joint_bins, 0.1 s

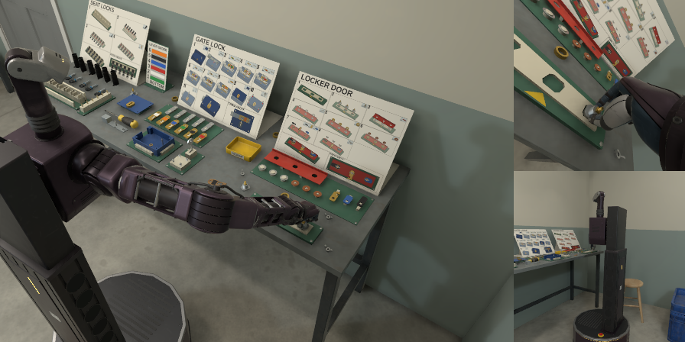R joints 15 101 -53 88 109 -9 -14, 395 -561 832, 11 -11 -99, 99 -8 12, 5, tips 13 27 104, 13 51 105, 6 38 52, -9 36 47, -18 35 43. Torso joints 602. Base. Camera -366 -856 1803, 62 38 -68, 52 -85 0

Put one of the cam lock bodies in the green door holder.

126 129 128 130 127 130 130 0 128 128 128 128 128 128 128 128 128 128 128 128 128 128 128 128 128 128 128
